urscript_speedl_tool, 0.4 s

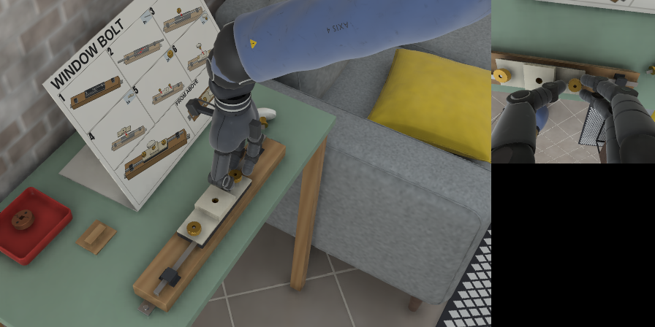R -20 921 736, 0 100 -1, 46 1 89, 24, tips 0 -24 176, 15 23 177, -15 23 178. Base. Camera 992, 0 77 64, 100 0 0

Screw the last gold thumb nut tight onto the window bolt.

speedl(in_tool([-0.001, -0.001, 0.010, -0.01, -0.01, -0.66]), a=5)
rq_move(229)
set_thumb([0.000, 0.007, 0.000])
set_index([0.000, -0.006, 0.000])
set_middle([0.000, 0.003, 0.000])
set_base([0.000, 0.000, 0.000])
